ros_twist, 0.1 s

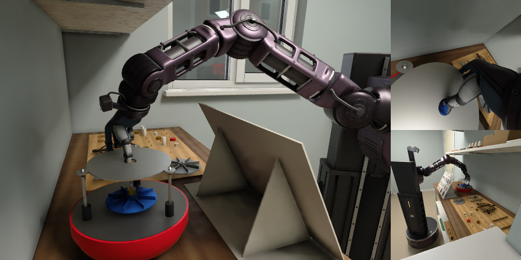R 233 -681 168, 6 6 -100, -57 -82 -8, 38, tips 13 5 105, 13 74 105, 6 38 52, -8 35 47, -18 35 43. Base. Camera 731 -429 375, -95 -16 -25, -17 99 2

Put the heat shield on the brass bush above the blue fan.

twist: {linear: {x: 0.000, y: 0.000, z: 0.000}, angular: {x: 0.00, y: 0.00, z: 0.00}}
gripper: {position: 0.023}
thumb: {thumb_x: 0.000, thumb_y: 0.000, thumb_z: 0.000}
index: {index_x: 0.000, index_y: 0.000, index_z: 0.000}
middle: {middle_x: 0.000, middle_y: 0.000, middle_z: 0.000}
ring: {ring_x: 0.000, ring_y: 0.000, ring_z: 0.000}
little: {little_x: 0.000, little_y: 0.000, little_z: 0.000}
cmd_vel: {linear: {x: 0.000, y: 0.000}, angular: {z: 0.00}}
